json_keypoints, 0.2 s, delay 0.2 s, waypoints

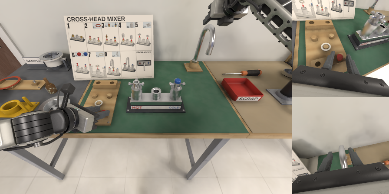R 710 -289 263, 84 -2 -55, -2 -100 0, 50. L 425 158 36, 70 -39 -59, -49 -87 0, 36. Base. Head -1 44. Camera 122 -2 398, 72 -1 -69, -2 -100 0
{"right": {"points": [609.9, -286.7, 328.7, 711.0, -254.0, 262.8, 709.4, -324.1, 262.7]}, "left": {"points": [341.0, 205.1, 107.1, 411.8, 133.7, 35.8, 438.8, 182.2, 35.7]}, "base": [0.0, 0.0, 0.000], "head": [-0.018, 0.767]}

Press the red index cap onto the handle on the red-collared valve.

{"right": {"points": [610.0, -286.5, 329.5, 710.8, -253.9, 263.0, 709.3, -324.0, 263.3]}, "left": {"points": [342.9, 204.4, 103.7, 413.6, 132.7, 32.7, 440.9, 181.1, 32.8]}, "base": [-0.4, 0.0, -0.001]}
